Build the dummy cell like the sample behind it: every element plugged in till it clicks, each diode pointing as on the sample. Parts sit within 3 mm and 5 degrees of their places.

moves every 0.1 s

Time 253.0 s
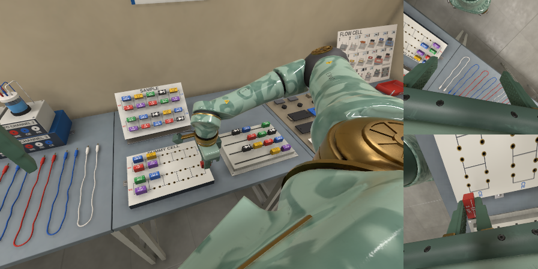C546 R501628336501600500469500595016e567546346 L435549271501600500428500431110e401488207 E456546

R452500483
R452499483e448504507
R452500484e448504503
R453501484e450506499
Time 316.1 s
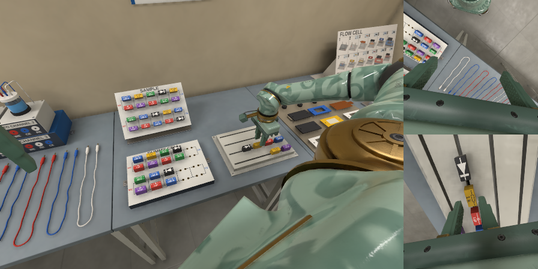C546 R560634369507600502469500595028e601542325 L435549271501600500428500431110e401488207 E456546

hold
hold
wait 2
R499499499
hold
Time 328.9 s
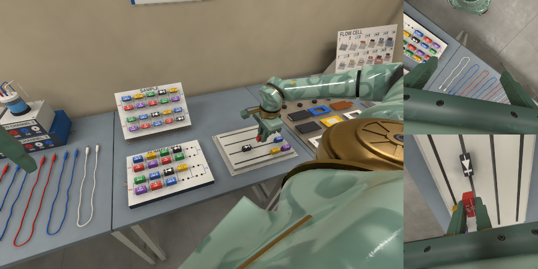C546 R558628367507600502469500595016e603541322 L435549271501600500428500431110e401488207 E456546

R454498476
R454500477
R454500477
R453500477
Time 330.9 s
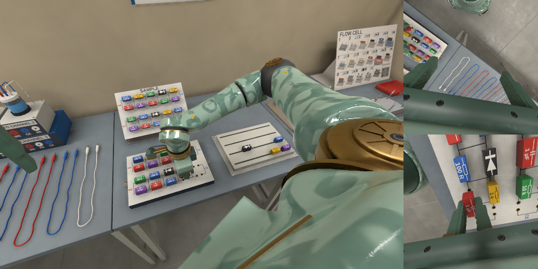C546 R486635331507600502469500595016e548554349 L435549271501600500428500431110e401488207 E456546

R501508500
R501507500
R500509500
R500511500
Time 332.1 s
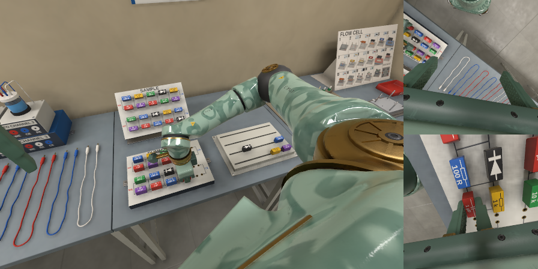C546 R487641331507600502469500595016e547557348 L435549271501600500428500431110e401488207 E456546

hold
hold
R500496500500500500512
hold
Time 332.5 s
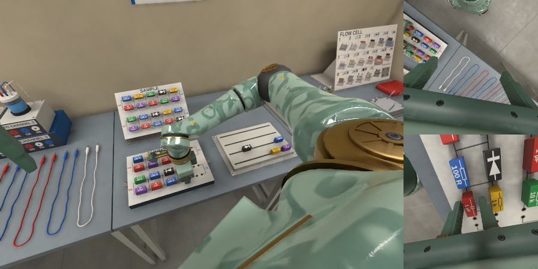C546 R486640331507600503469500595028e547557348 L435549271501600500428500431110e401488207 E456546

hold
hold
R501499500
R500490499
R502480500
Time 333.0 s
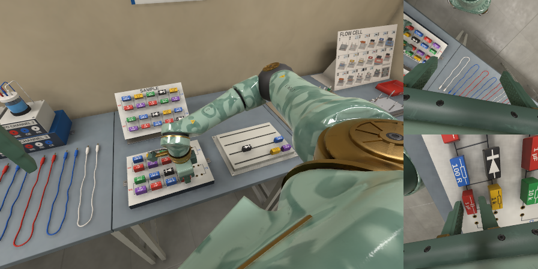C546 R486638331507600502469500595028e547556348 L435549271501600500428500431110e401488207 E456546

R510480503
R520485506
R533488511
R544489514
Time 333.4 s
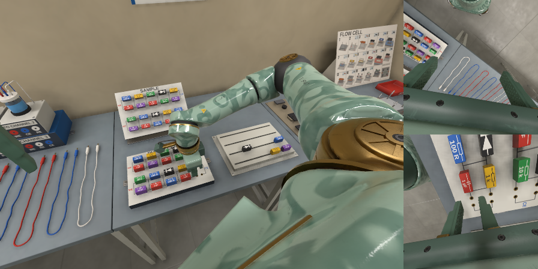C546 R495631334507600503469500595028e558551348 L435549271501600500428501431110e401488207 E456546

R547493516
R547498516
R547500515
R547500515
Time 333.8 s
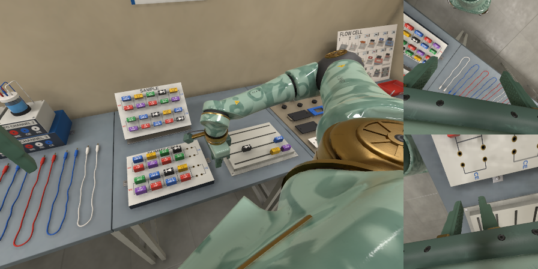C546 R516629342506600502469500595028e579547341 L435549271501600500428501431110e401488207 E456546

R548499515
R548499516
R547500516
R546500516
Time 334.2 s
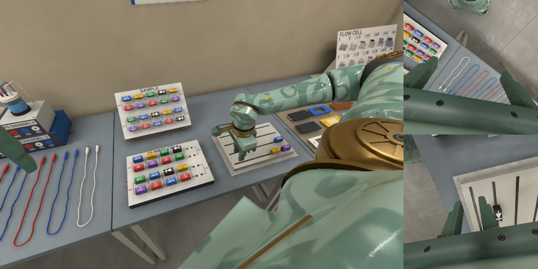C546 R537629349506600502469500595028e596543329 L435549271501600500428501431110e400488207 E456546

R547499516
R547500516e524496473 Le500500500
R547500516e520498475
R546501516e516497478
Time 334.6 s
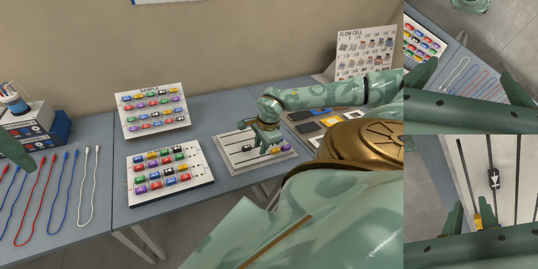C546 R558629356506600502469500595028e607541318 L435549271501600500428501431110e400488207 E456546

R543506514e511497484
R538511512e506499491
R528510509e503500495
R517507506
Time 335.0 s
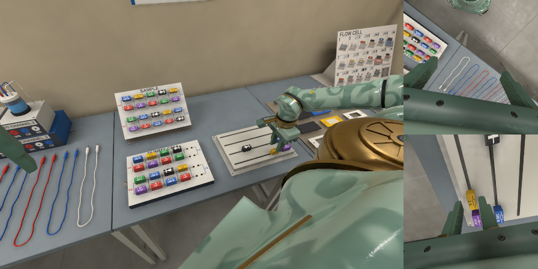C546 R574633361506600502469500595028e610540313 L435549271501600500428501431110e400488207 E456546

R508504502
hold
hold
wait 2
R499500500
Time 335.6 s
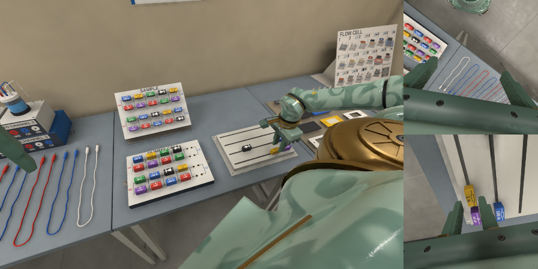C546 R576634362507600502469500595028e610540312 L435548271501600500428500431110e401488207 E456546

hold
R499499500
hold
hold
hold
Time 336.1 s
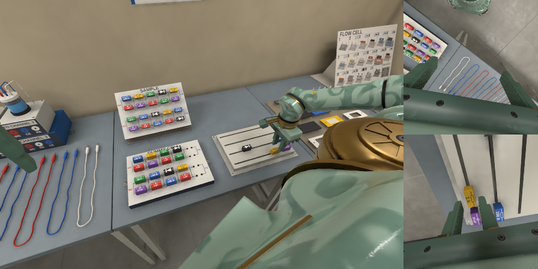C546 R576634362507600502469500595028e610540313 L435548271501600500428500431110e401488207 E456546

R500508499
R500515499
R500516500
R501512500
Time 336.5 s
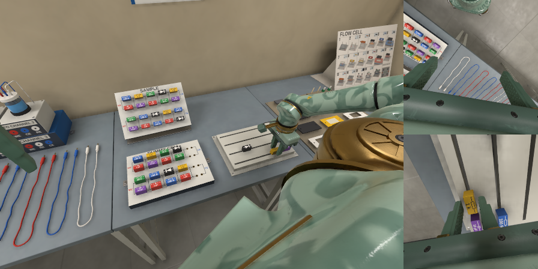C546 R576640362507600502469500595028e609541315 L435548271501600500428500431110e401488207 E456546

R500508500
R500504499
hold
R500500500
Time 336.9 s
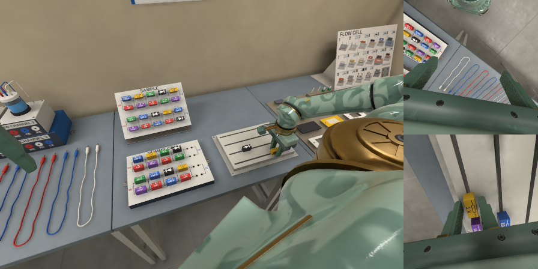C546 R576642362507600502469500595028e608541316 L435548271501600500428500431110e401488207 E456546

R501500500500500500472
hold
R500499500
hold
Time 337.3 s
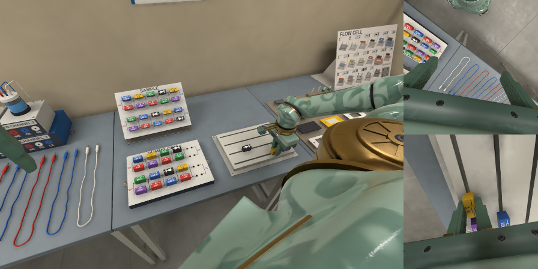C546 R576642362507600502469500595016e608541317 L435548271501600500428500431110e401488207 E456546

R500498500
R500491500
R500482499
R500475499
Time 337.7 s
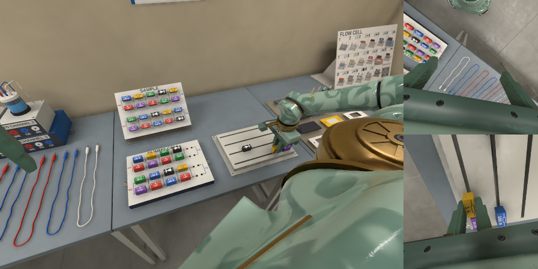C546 R576636362507600502469500595016e609540314 L435548271501600500428500431110e401488207 E456546

R498473500e507497489
R491481501e503500495
R482491502
R467495502
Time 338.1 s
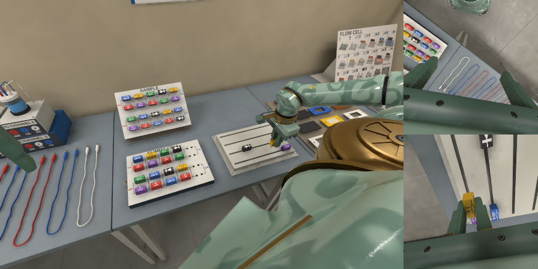C546 R570629362507600502469500595016e610540313 L435548271501600500428500431110e401488207 E456546

R455495503
R449497503
R447499502
R446500503
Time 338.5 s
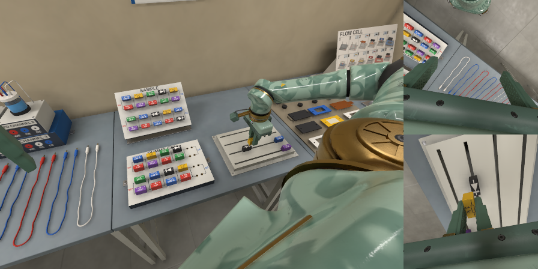C546 R547628364507600502469500595016e601542325 L435548271501600500428500431110e401488207 E456546

R446500503
R446501503e462505530
R446500503e459502528
R446499503
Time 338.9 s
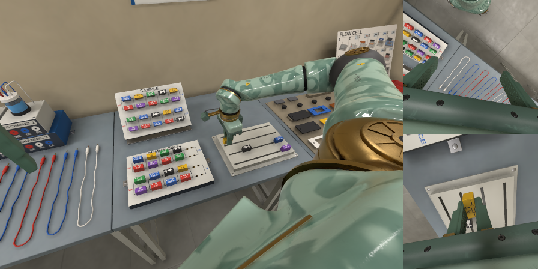C546 R523628365507600502469501595016e584545339 L435549271500600500428500431110e401488207 E456546

R447500503
R447501503
R447501503
R451506503
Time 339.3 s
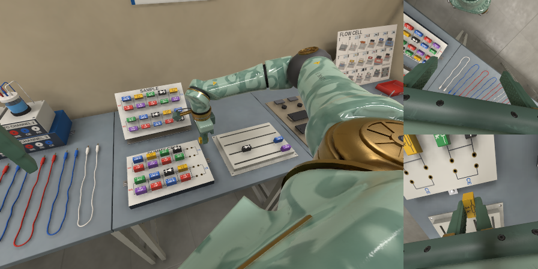C546 R500629366507600501469501595016e563547347 L435549271500600500428500431110e400488207 E456546

R458512503
R470512502
R482509501
R492504500
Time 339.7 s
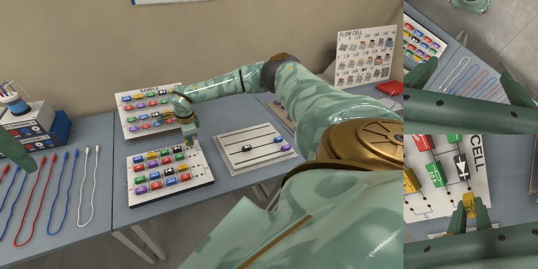C546 R488634367507600502469501595016e549551349 L435549271501600500428500431110e401488207 E456546

R498501500
hold
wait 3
R501499499
R502499500
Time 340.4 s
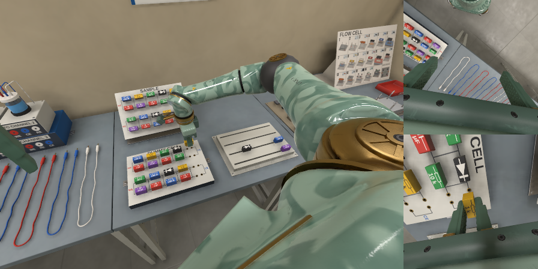C546 R488634367507600502469500595016e549551349 L435549271501600500428500431110e400488207 E456546

hold
hold
R500500499
hold
R500502499
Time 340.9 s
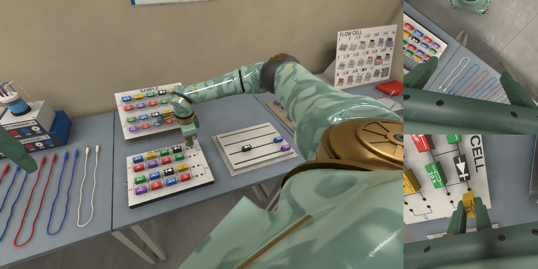C546 R488634367507600502469500595016e549551349 L435549271501600500428500431110e400488207 E456546

R499505499
R499507500
R500507500
R500508499
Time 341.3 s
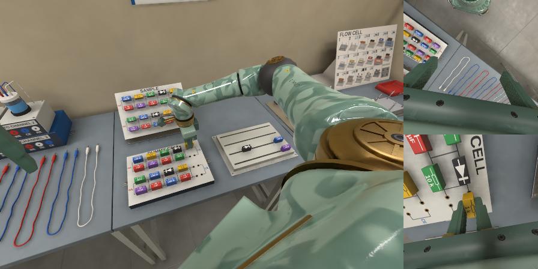C546 R488637367507600502469500595016e548553349 L435549271501600500428500431110e401488207 E456546

R501510499
R501513499
R501517499
R501516499
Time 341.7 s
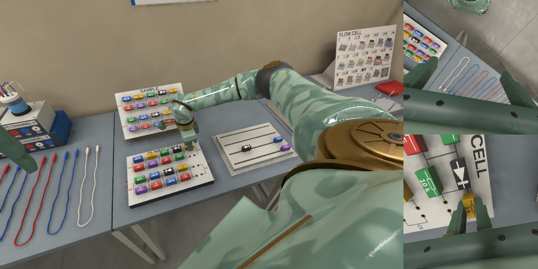C546 R487641368506600502469500595016e547555349 L435549271501600500428501431110e400488208 E456546

hold
R501508499
R501501499
R501497499
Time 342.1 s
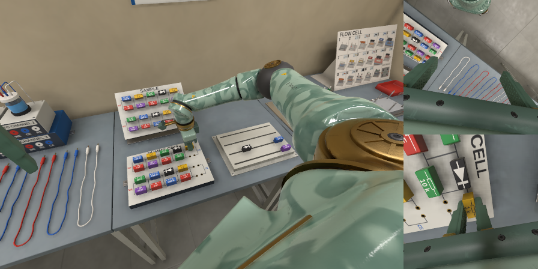C546 R488641367506600502469500595016e547555348 L435549271501600500428500431110e401488207 E456546

hold
hold
hold
hold
R500497499500500500512
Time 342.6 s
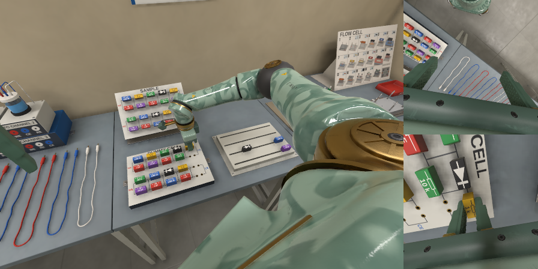C546 R488641367506600502469500595016e547555348 L435549271501600500428500431110e401488207 E456546

hold
hold
hold
R501494500
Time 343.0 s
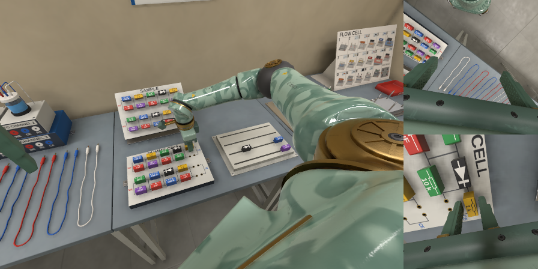C546 R487640367506600502469500595028e547555348 L435549271501600500428500431110e400488207 E456546

R500484500
R506479500
R517481500
R531485499
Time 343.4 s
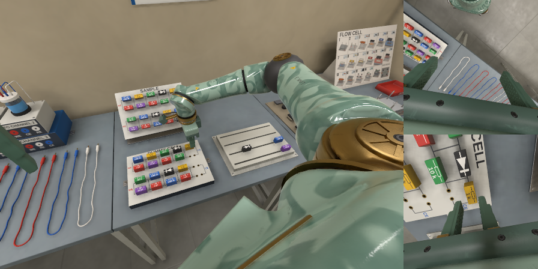C546 R491633367506600502469500595028e552550349 L435549271501600500428501431110e401488207 E456546

R544487499
R551491499
R553496499
R553499498
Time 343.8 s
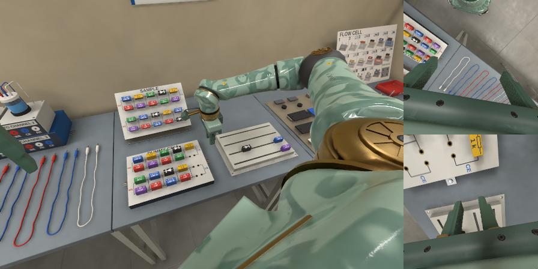C546 R512629367506600502469500595028e572547344 L435549271501600500428501431110e400488207 E456546

R553500498
R553500499
R553499499
R553499499
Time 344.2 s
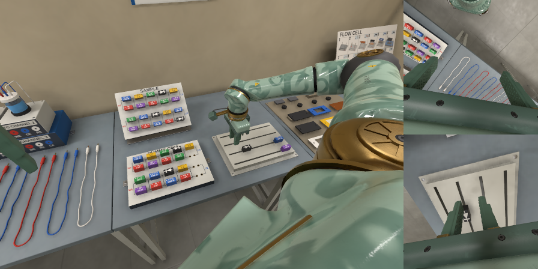C546 R536629367506600502468500595028e590544334 L435549271501600500428501431110e400488207 E456546

R553499499
R553500499
R553500499e526496472
R553499499e524498472
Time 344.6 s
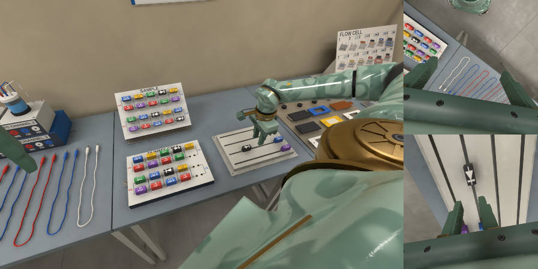C546 R559629366506600502468500595028e604541322 L435548271501600500428501431110e401488207 E456546

R552499499e521499473
R550503499
R546510499
R537512499500500499500
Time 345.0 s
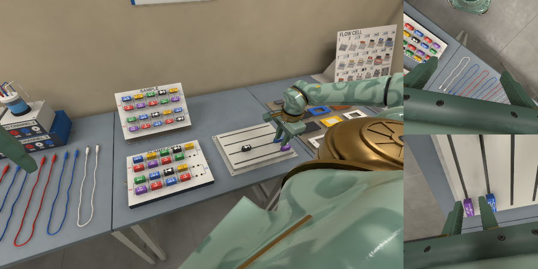C546 R581631366506600502468500595028e611540311 L435549271501600500428501431110e400488207 E456546

R524510500
R513506500
R505502500
hold
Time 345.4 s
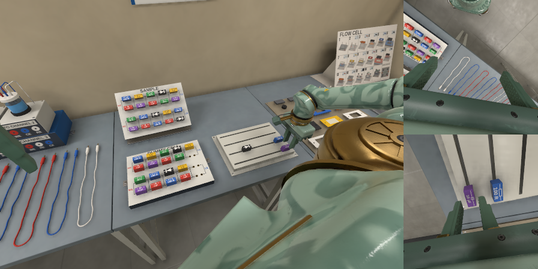C546 R588634366506600502468500595028e612540310 L435549271501600500428500431110e400488207 E456546

hold
hold
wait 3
R499500499
hold
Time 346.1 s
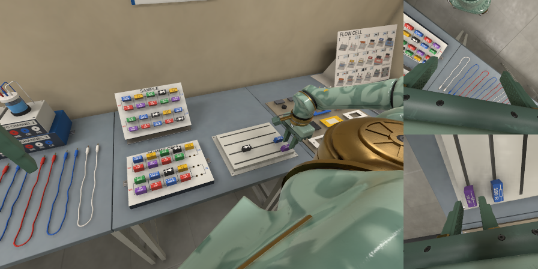C546 R588634366507600502468500595028e612540310 L435549271501600500428500431110e400488207 E456546

hold
hold
R500507500
R500514500
R500515501
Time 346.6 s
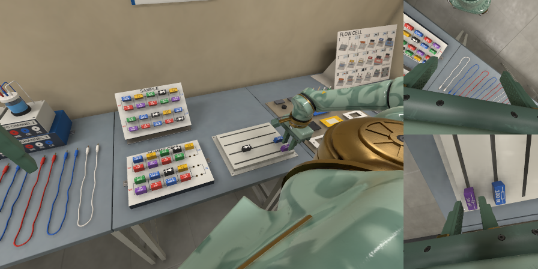C546 R588638366507600502469500595028e611541312 L435549271501600500428500431110e400488207 E456546

R500512500
R501508499
R500504499
hold
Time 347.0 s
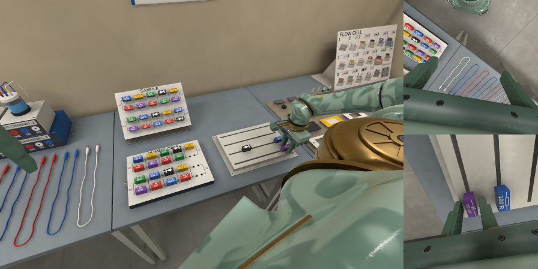C546 R588642366507600502469500595028e609541314 L435549271501600500428500431110e400488207 E456546

R500500500
R500500500500500500472
hold
hold
R500499500
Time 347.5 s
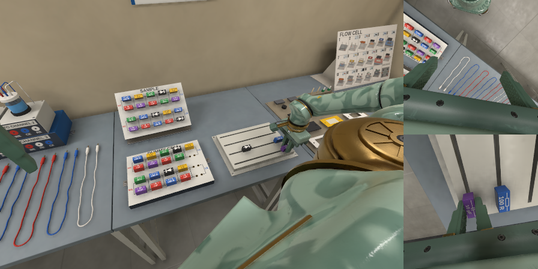C546 R588642366507600502469500595016e609541314 L435549271501600500428500431110e400488207 E456546

R500498500
R500491500
R500482500e507499489
R500475499
